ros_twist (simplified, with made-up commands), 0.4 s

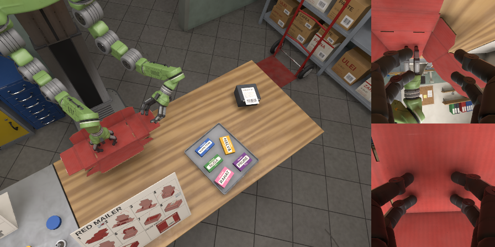R 626 -34 868, 3 1 -100, -1 100 1, 49, tips 18 -33 146, 18 32 146, -18 33 147, -18 -33 146. L 647 224 958, 25 -77 -58, 97 23 11, 55, tips 18 36 146, 18 -35 147, -18 -36 147, -18 36 146. Base. Camera 1222 31 2009, -37 28 -88, 53 84 4

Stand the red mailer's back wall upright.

right_twist: {linear: {x: 0.000, y: 0.000, z: 0.000}, angular: {x: 0.00, y: 0.00, z: 0.00}}
right_gripper: {position: 0.056}
right_thumb: {thumb_x: 0.002, thumb_y: -0.001, thumb_z: -0.001}
right_index: {index_x: 0.000, index_y: 0.000, index_z: 0.000}
right_middle: {middle_x: 0.000, middle_y: 0.000, middle_z: 0.000}
right_ring: {ring_x: 0.000, ring_y: 0.000, ring_z: 0.000}
left_twist: {linear: {x: 0.114, y: -0.052, z: -0.096}, angular: {x: -0.05, y: -0.03, z: 0.11}}
left_gripper: {position: 0.055}
left_thumb: {thumb_x: 0.000, thumb_y: 0.000, thumb_z: 0.000}
left_index: {index_x: 0.000, index_y: 0.000, index_z: 0.000}
left_middle: {middle_x: 0.000, middle_y: 0.000, middle_z: 0.000}
left_ring: {ring_x: 0.000, ring_y: 0.000, ring_z: 0.000}
cmd_vel: {linear: {x: 0.000, y: 0.000}, angular: {z: 0.000}}
